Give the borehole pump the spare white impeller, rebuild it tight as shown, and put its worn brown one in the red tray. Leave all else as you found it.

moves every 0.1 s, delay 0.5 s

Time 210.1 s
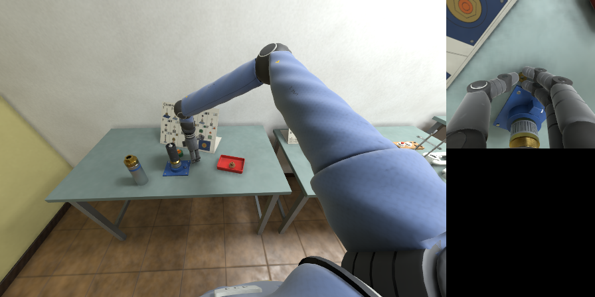C541 R452673419500600500546501411005t500485676i515512677m485513678e540529385 E484541

R495451496499472500500e500468492
R494449495499464500500e501472492
R491449493500460500500
R488449491500459500500
R484450488499460499500
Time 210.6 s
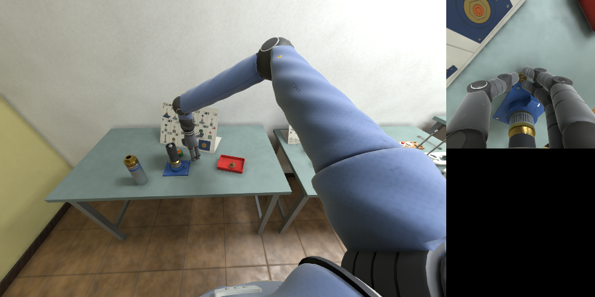C541 R451666419500600501553500415005t500485676i515512677m485513678e541526384 E484541

R481452487499460499500
R478455484500460500500
R475458482500460500500e476464478
R472466479499460500500e472471479
R469475477499460500500e475488488
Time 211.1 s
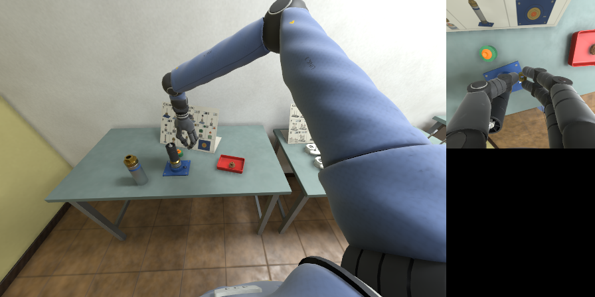C541 R447638416500600501596501471005t500485676i515512677m485513678e540505378 E484541

R474494481500465500500e479502496
R484512489500472500500e482507500
R491516494500482500500
R497510497500493500500
R499503498t500507498i500496499m500492497
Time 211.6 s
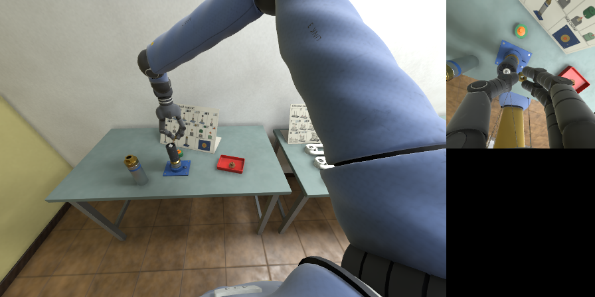C541 R433617407500600500589500546005t500485676i515512677m485513678e529484366 E484541

hold
R499499498
hold
hold
hold
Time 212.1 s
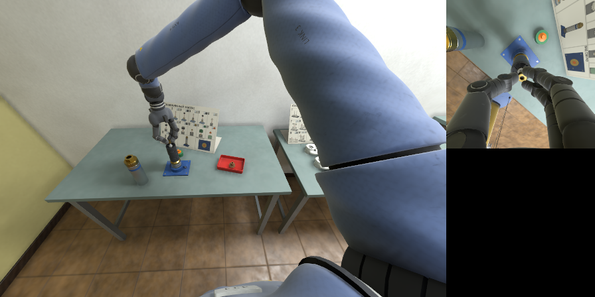C541 R428621402500600500567500574005t500485676i515512677m485513678e522485364 E484541

hold
R500501498
R500503498
R500504499
R500503499
R499503499
R499504499
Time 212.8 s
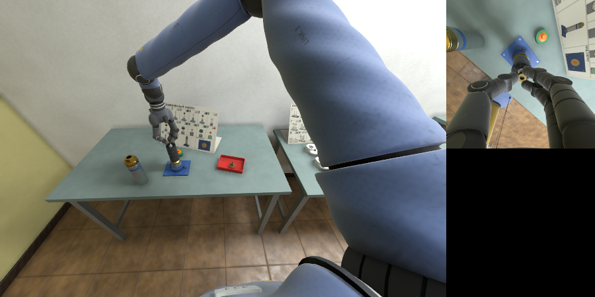C541 R427621402500600500567500574005t500485677i515512678m485512678e522485365 E484541

R500505499
R500503499
R500498499
hold
hold
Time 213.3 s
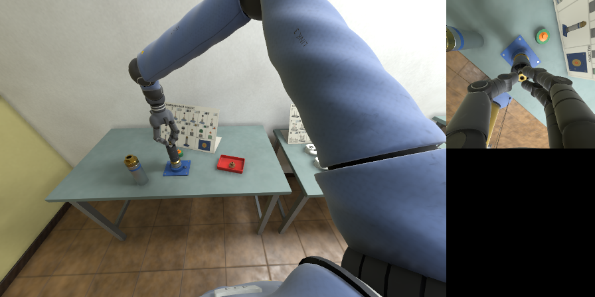C541 R427624402500600500567500574005t500485677i515512678m485512678e522487366 E484541

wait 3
R499499499500522500500
R499500499500544500500
R500500500500552500500
R500500500500552500500
R500500500500552499500
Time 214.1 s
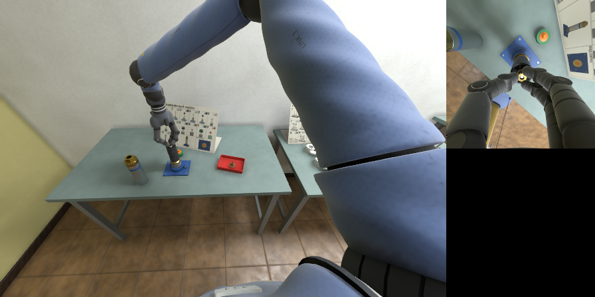C541 R427625402500600500567500574005t500485677i515512678m485512678e522487366 E484541

R500500500500553499500e503521510
R500500499501551499500
R500500499501550499500
R501500499500549500500
R501500499500549500500
